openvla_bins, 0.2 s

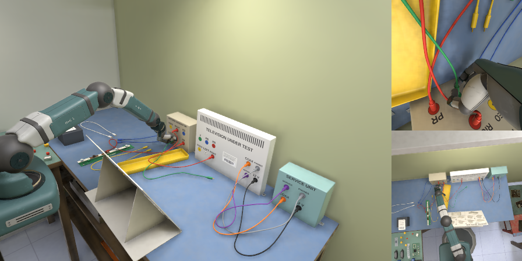R -117 64 1425, 80 36 48, -58 29 76, 1, tips 18 33 106, 19 53 108, 7 45 63. Base. Camera 720, 5 -90 -43

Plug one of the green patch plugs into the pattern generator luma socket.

128 127 128 128 128 128 0 129 135 124 130 122 123 128 128 128 128 128 128
